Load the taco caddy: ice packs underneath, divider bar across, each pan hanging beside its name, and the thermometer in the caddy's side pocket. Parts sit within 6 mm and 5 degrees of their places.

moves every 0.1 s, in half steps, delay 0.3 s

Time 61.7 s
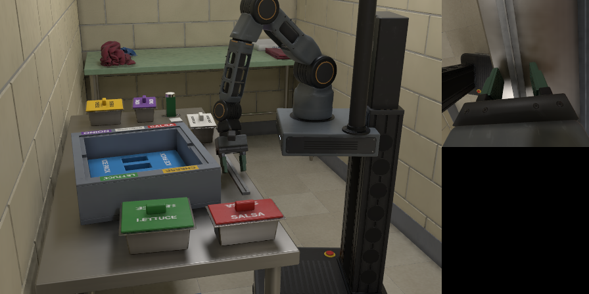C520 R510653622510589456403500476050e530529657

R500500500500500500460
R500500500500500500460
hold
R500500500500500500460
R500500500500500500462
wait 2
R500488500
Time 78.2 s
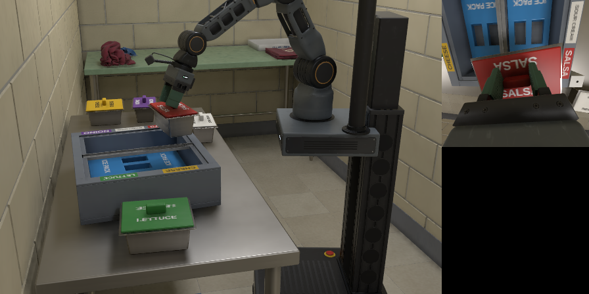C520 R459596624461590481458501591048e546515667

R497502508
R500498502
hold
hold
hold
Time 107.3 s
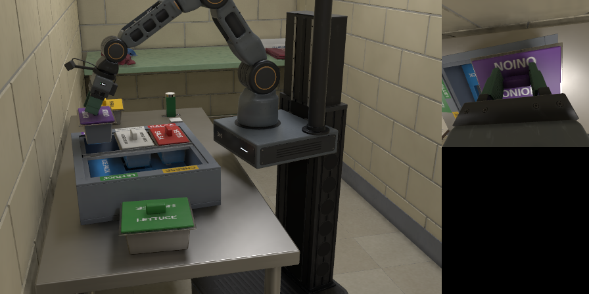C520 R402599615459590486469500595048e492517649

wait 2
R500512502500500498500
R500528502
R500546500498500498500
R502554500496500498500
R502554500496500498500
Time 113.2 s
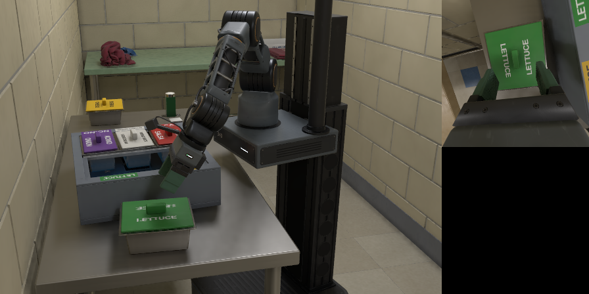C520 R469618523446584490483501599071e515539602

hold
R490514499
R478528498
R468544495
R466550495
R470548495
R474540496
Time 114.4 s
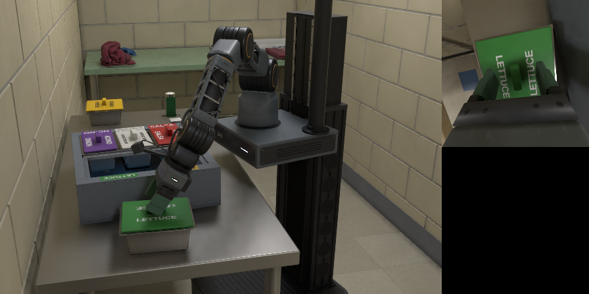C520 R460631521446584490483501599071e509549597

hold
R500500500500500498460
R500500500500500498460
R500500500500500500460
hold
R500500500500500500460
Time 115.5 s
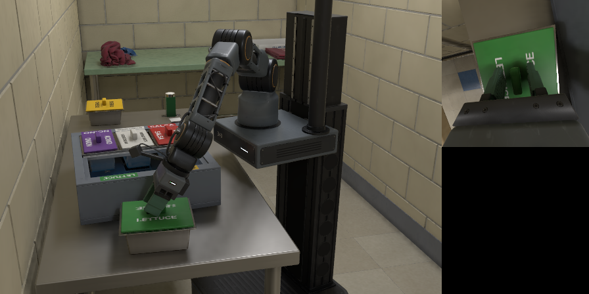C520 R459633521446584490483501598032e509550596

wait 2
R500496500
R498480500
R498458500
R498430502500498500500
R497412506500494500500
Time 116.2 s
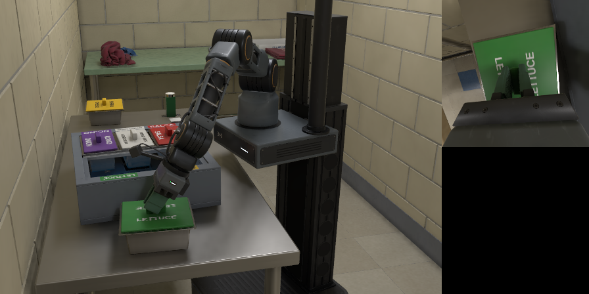C520 R459633521447584490483501598016e509550596

R493402511500488500500
R486398519498480502500
R481406528498472502500
R477418536500466500500
R474438538500464500500
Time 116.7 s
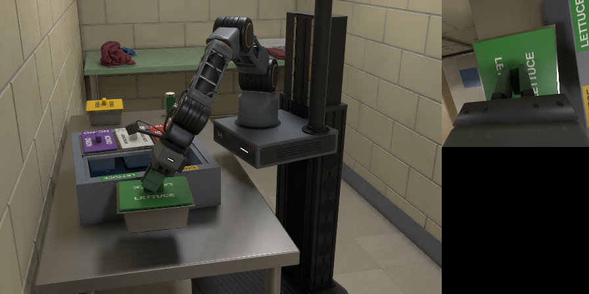C520 R458616523447584488478501598016e509541602

R472452538500464500500
R474466538500464500500
R476474538500464500500
R479480536500464500500
R477484536500466500500
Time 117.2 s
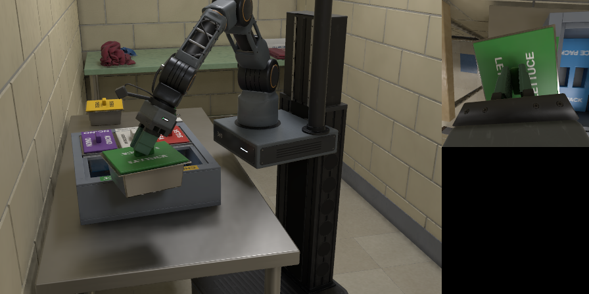C520 R452598531453584472450501587016e508526616

R479488534500468502500
R481490532500470502500
R483492531500472502500
R481494528502472500500
R481496528502472500500
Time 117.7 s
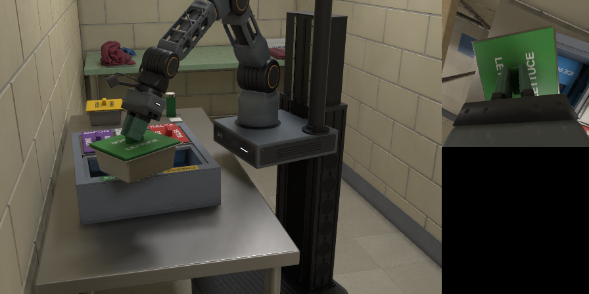C520 R445594541465583457423501564016e505519627

R483496531500472500500
R483496533500472500500
R481496534500470500500
R479496536500466502500
R478496540500464502500
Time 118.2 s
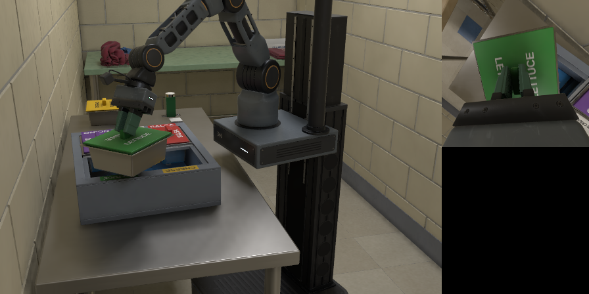C520 R441594548476584451411501545016e503518631

R476496542500462500500
R476498542500462500500
R476500542500464502500
R478500542500464502500
R478500540500464500500
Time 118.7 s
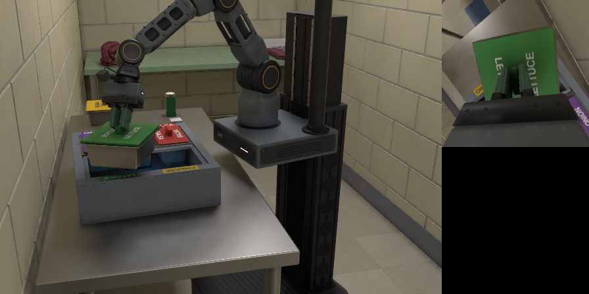C520 R436594557492584446401501515016e497519635

R478504538500466500500
R481506532500472500500
R487508527500478500500
R490510519500484500500
R495512514500490500500
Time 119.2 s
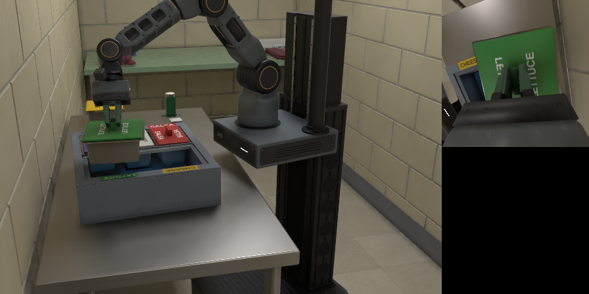C520 R429596568511584446402500479016e488523637

hold
hold
hold
R500496502
hold
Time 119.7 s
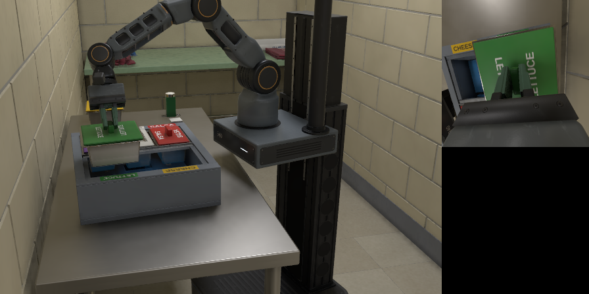C520 R427599572517584448405500469016e486525637

R500496502500498500500
hold
hold
R502510500500500502500
R502526500502500502500
R502546502504500502500
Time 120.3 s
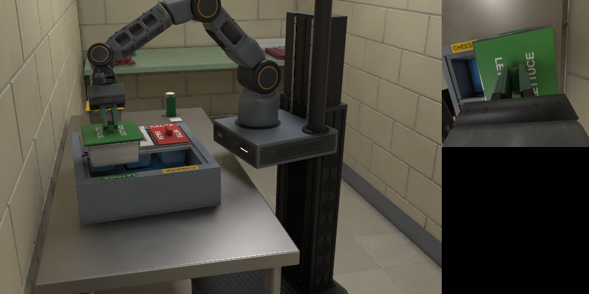C520 R427599572518584448405500468016e485525637

R502552502504500502500
R504554504504500500500
R502546502504500500500
R500536502504500502500
R500526502
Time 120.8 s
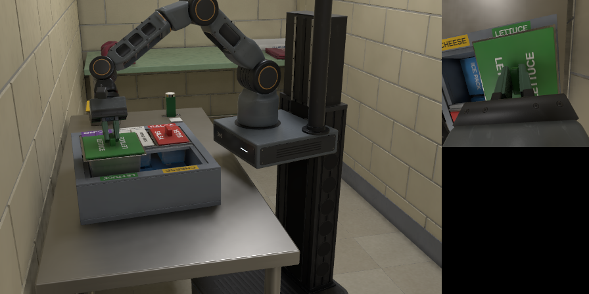C520 R427609572516585450405499468016e484528636

R500518504502500500500
R500512502
R500506498
R502502496
R502500498498502500500
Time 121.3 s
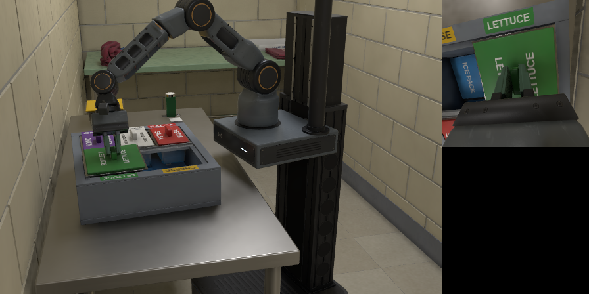C520 R427618572516586452405499468016e481531634

R500502502494502499500
R500504504494500497500
R498506504496500498500
R500502504498500500500
hold
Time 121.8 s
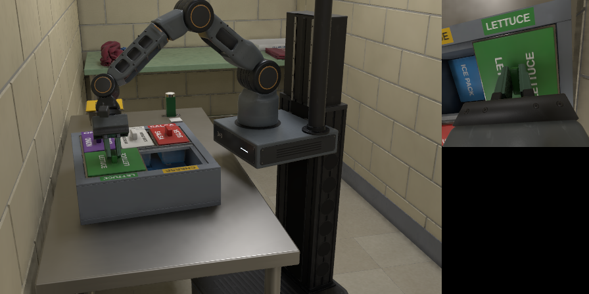C520 R428620571516585449405499469016e480532633

R500502502
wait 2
R500504500500500500540
R500504500500500500540
R500502500500500500540
R500500500500500500540
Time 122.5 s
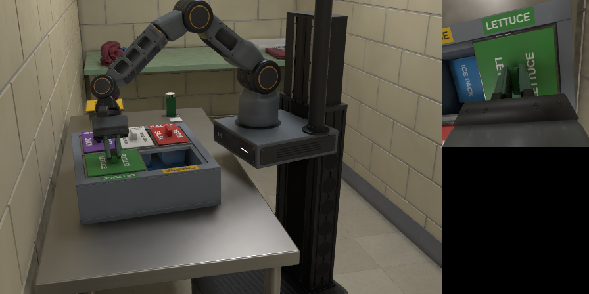C520 R427620571517584448405499469016e479533633

R500496500500500500540
R500494500500500500540
R500482500
R502470504
R508462527500508498500
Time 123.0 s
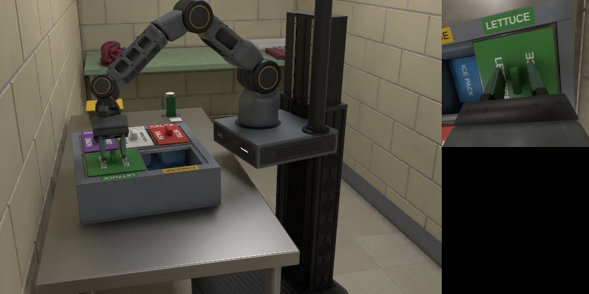C520 R427620571517584448405500469047e479533634

R513462553500518496500
R519470582500526496500
R523480599503532494500
R524488607503534494500
R524492607501536494500
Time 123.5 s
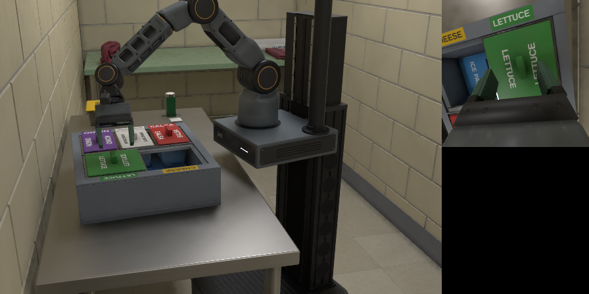C520 R429612579513584447403501477074e484527638

R526496609500536496500
R526498611500536496500
R526498611500536496500
R524498609502536498500
R524498611502538498500
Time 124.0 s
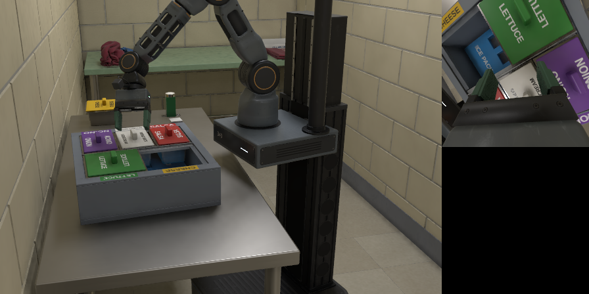C520 R436610607499583445401505509074e495515652

R524500611500538500500
R522502610502538500500
R522500610502538502500
R524500613504538502500
R524500613504538504500
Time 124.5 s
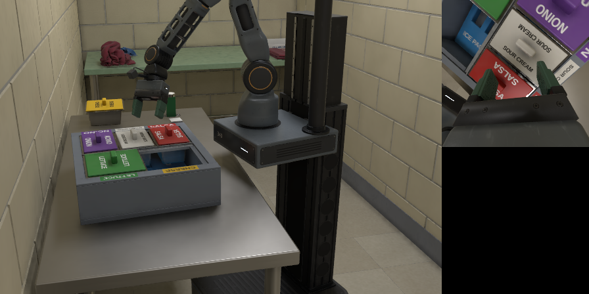C520 R442610639480583448411506544074e511508664

R522502610504538504500
R522502610506538505500
R522500612506538503500
R524500611508538503500
R524500613508540503500
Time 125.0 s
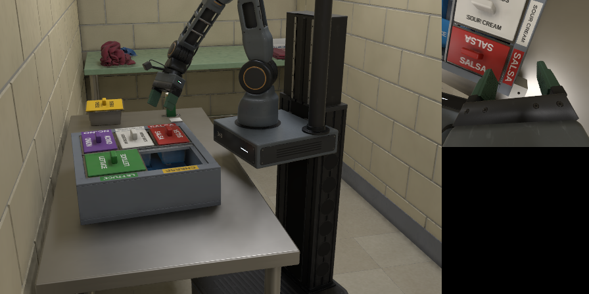C520 R448610665463583459428503570074e519506667

R524500611508538503500
R524500613508538503500
R524502615508538503500
R524502615506540501500
R525500617506540501500
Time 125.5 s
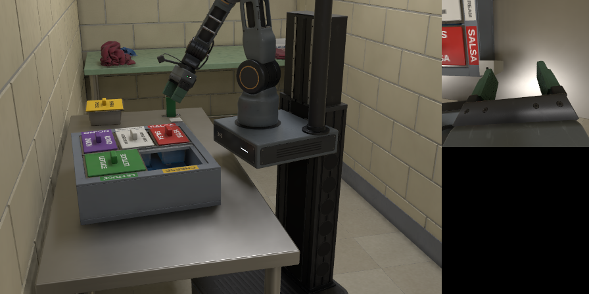C520 R454610694449584479456497590074e524506669

R525500617506540501500
R527500619504540500500
R527500617502538498500
R528500615502538498500
R527500617502538500500
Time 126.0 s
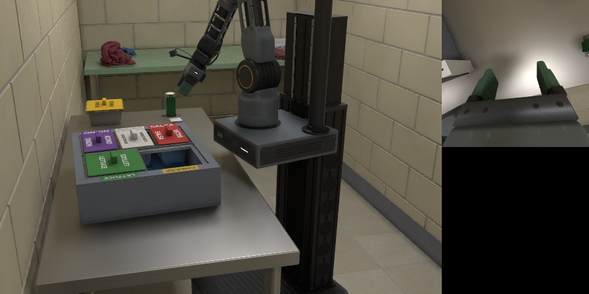C520 R461610724445583501490492599074e522506675

R529500617500538500500
R529500617498538500500
R527500617498538502500
R528500615498538502500
R530500615498538502500
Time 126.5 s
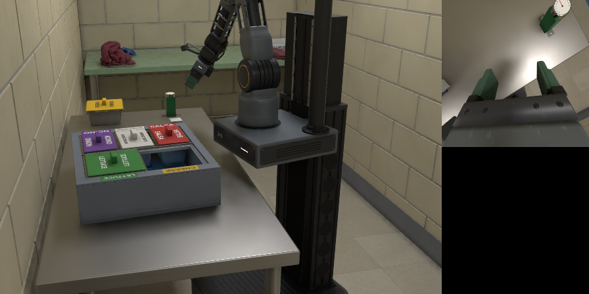C520 R469609753448583519524493597074e520509687

R528498611498536502500
R527500605496534504500
R522500590496528504500
R519500574498522502500
R513498553500516502500
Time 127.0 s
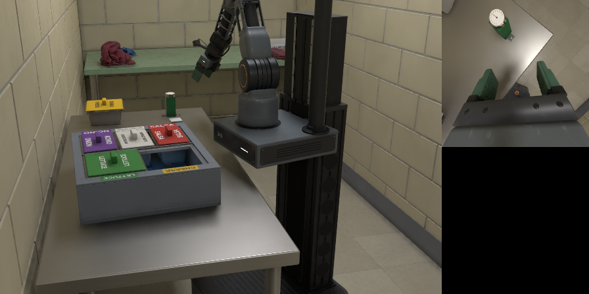C520 R477609785456583533556497583074e519517704

R509500537500512502500
R504500520
hold
hold
hold
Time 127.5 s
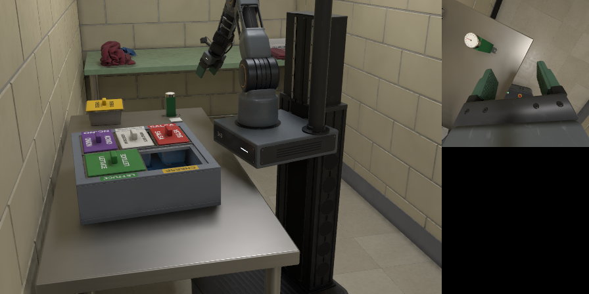C520 R480609797459583537567500574074e519522711

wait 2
B500500504
B500500512
B500500523
R498500498 B500500532
B499500540
R498500500 B499500547
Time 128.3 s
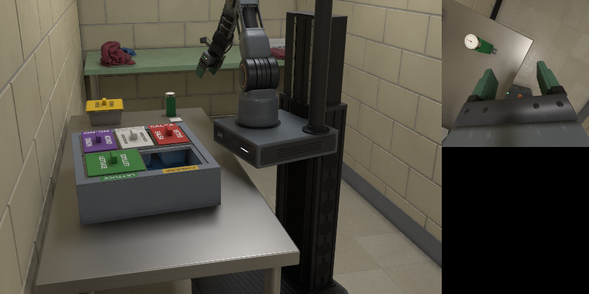C520 R479609797458583537566500575074e518522711

B499500555
R498500500 B500500562
R498500498 B500500568
B499500572
B499500577
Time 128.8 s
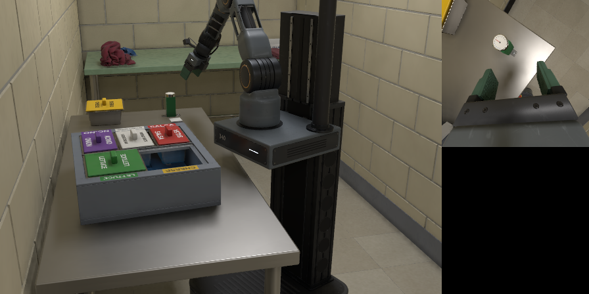C520 R461609786453583530554500584074e513522707

B499500582
B499500584
B499500586
R500500500 B499500586
B499500585
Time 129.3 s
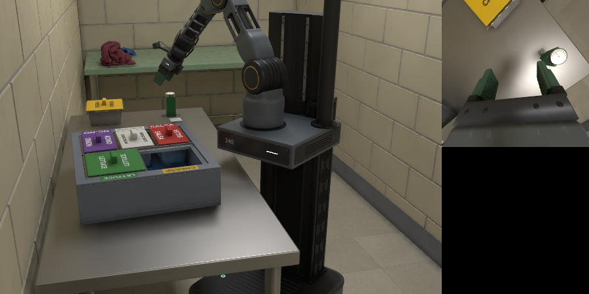C520 R433609760447583517530500595074e505522697

B499500584
B499500582
B499500579
B499500575
B499500569
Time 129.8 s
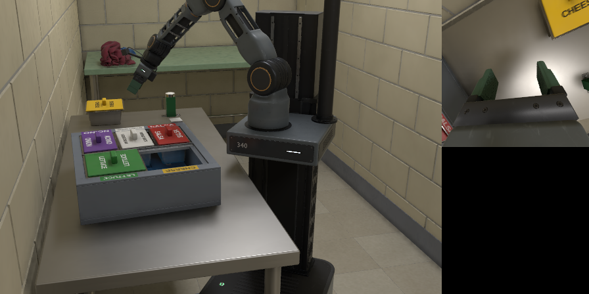C520 R412609722445583500499500600074e499522684

B500500563
B500500556
B499500549
R500500502 B499500541
B500500532
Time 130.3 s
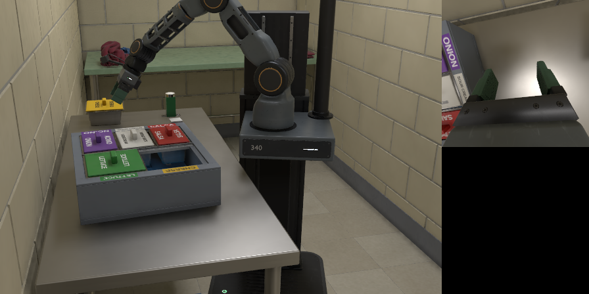C520 R404609685447583485473500596074e498522672

B500500524
B500500515
R502498504 B499500507
B494500498
R500500502 B483500492
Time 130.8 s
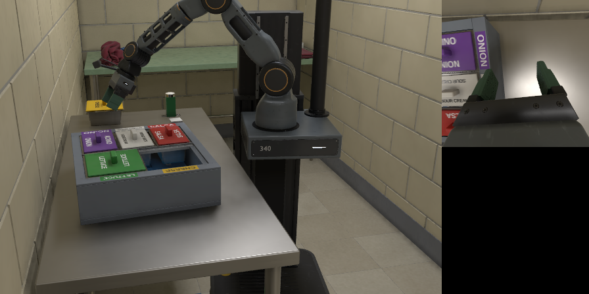C520 R403609665449583478459500591074e498522665

B470500487
B459501483
B450501479
B441501476
B436501475
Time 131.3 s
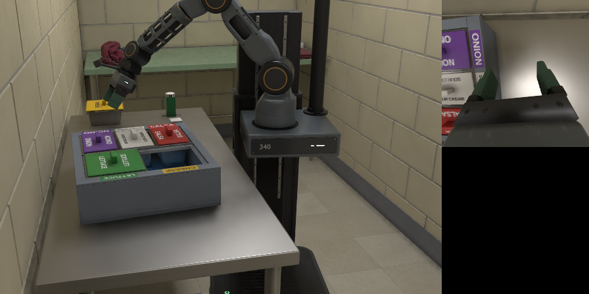C520 R403609673449583478460499592074e498522673

R500500504500502500500 B433502472
B432502471
B435502474
B439501477
B446501480
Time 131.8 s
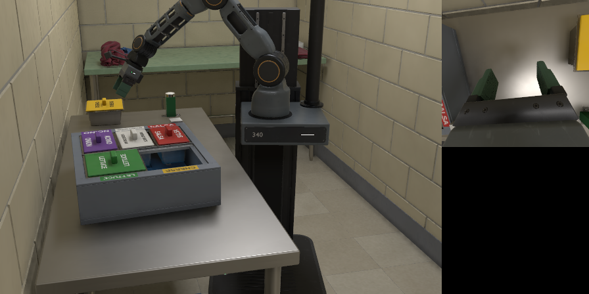C520 R402609717447583483469500595074e497522707

R500498496 B455501483
R500498496 B466501485
B478500492
hold
hold
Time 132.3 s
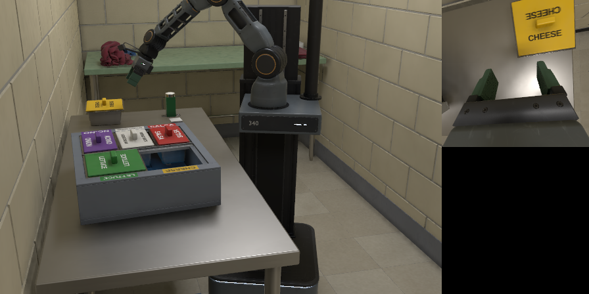C520 R406609759446583488477500597074e499522741

hold
hold
hold
hold
R485500507
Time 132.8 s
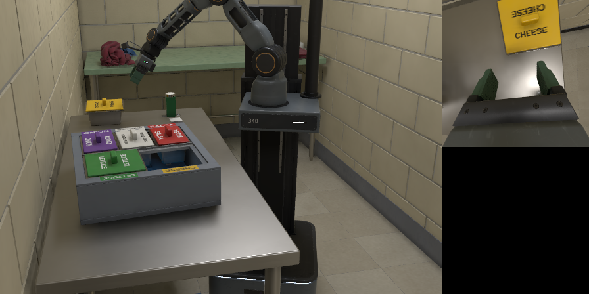C520 R407609765446583489479499598074e500522747

R466500515
R448500523
R437500528500502500500
R429504534
R427512533500502500500
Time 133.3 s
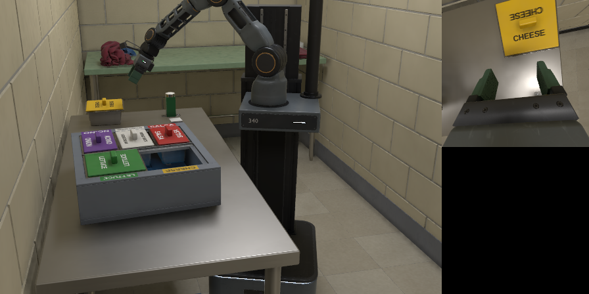C520 R403609767446583489479500598074e498524748

R439524529
R458534520
R477534508
R490526503
R498514500
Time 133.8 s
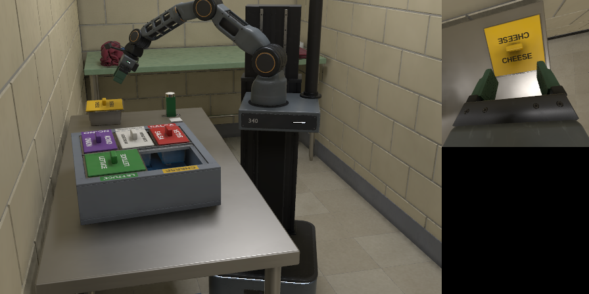C520 R386611775446584489480500598074e486538753

hold
hold
hold
hold
R487510493
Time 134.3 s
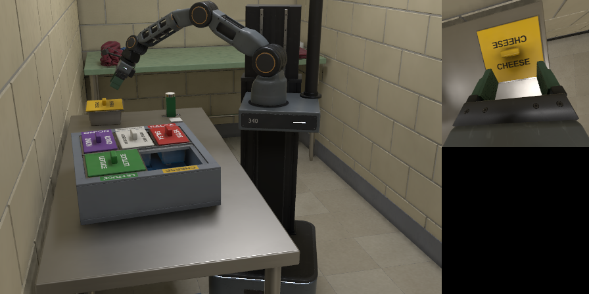C520 R383617776446584489480500598074e483543754

R471524483500498500500
R458540476500496500500
R452548476
R458550480
R465546489
R476536494
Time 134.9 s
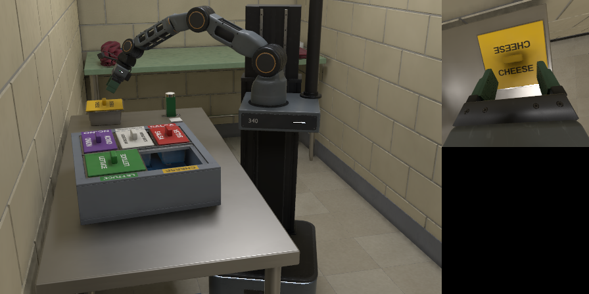C520 R377623773446584488478500598074e477553753

R484524497
R492512497
R498504500
hold
hold
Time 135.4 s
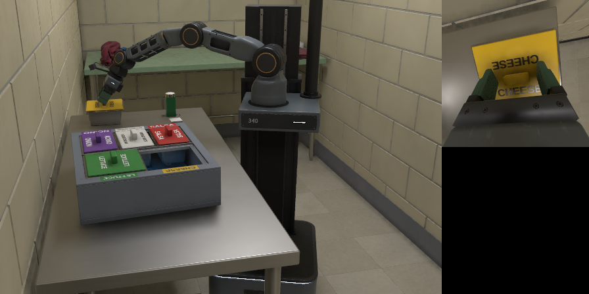C520 R370632770446583488478500598074e473563753

R500500500500500500460
R500500500500500500460
R500500498500498500460
R500500498500498500460
R500500500500500500460
R500500500500500500460
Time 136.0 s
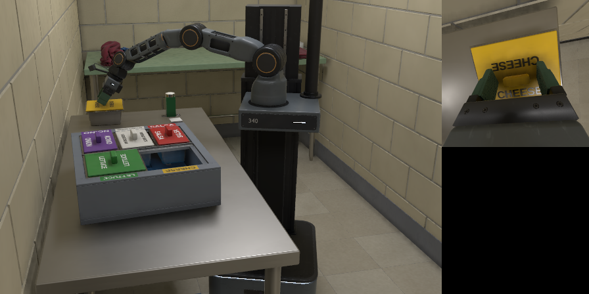C520 R369632770446583488478500598064e473564753

R500500500500500500490
R500500500500500500490
R500496500500500500490
R500480500
R500458498
R502428496
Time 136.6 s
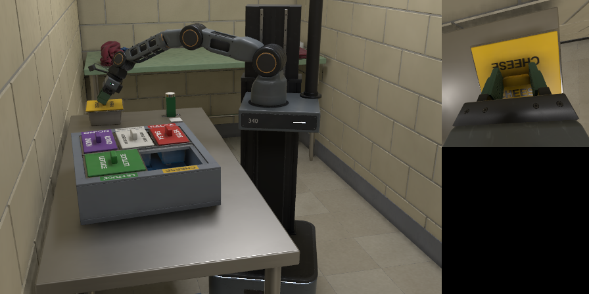C520 R369632770446583488477500597048e473564753

R507410489
R512402477
R520398462
R527406446
R534414433
